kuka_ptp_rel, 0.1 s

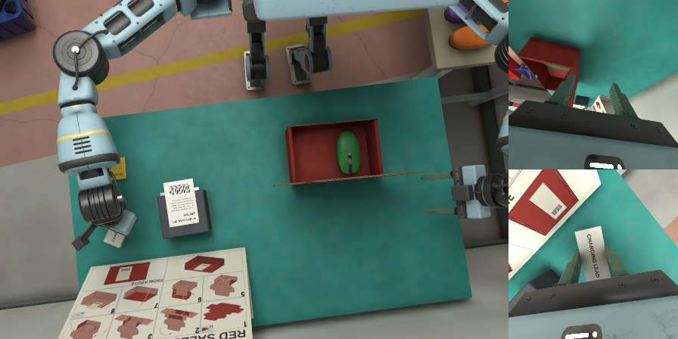R joints 142 60 -109 68 -93 73 -142, 644 -557 862, 31 -17 -94, -50 -87 -1, 44. L joints 140 34 -96 56 -50 88 -68, 656 211 963, -3 -55 -83, 100 -4 -1, 64. Torso joints 274. Base. Camera 603 -208 1869, -6 2 -100, 13 99 1

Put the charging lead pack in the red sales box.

R: PTP_REL {A1 1.91, A2 0.98, A3 0.60, A4 4.91, A5 -1.05, A6 2.13, A7 2.30}
R: GRIP(41.5)
